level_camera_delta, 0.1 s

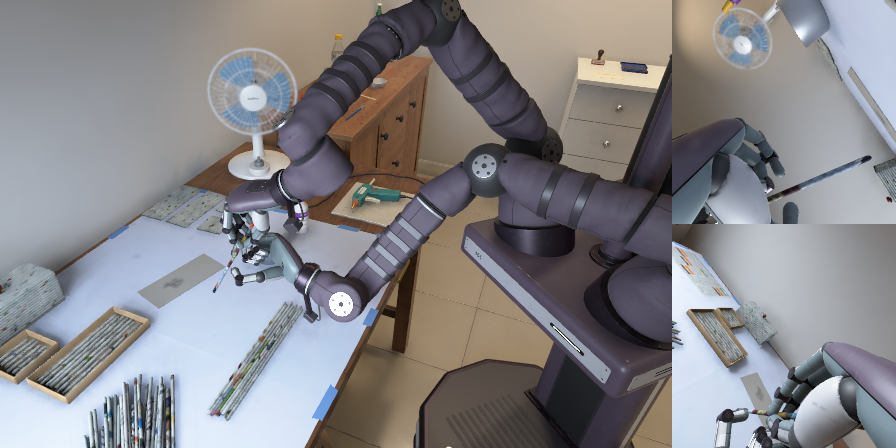R -169 533 734, -22 95 23, -96 -25 13, 0, tips 15 36 139, 21 46 141, 4 46 141, -13 43 136, -27 44 120. L -208 593 748, -98 -10 -18, 15 25 -96, 15, tips 15 -19 122, 16 -64 122, 7 -35 79, -9 -32 70, -22 -32 62. Camera 739, 1 56 83, 100 -1 0

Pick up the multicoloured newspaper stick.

R500500500t501504499i500498499m500498499r500501500l500500500 L523503501501500499501t500500500i500500500m500500500r500500500l500500499
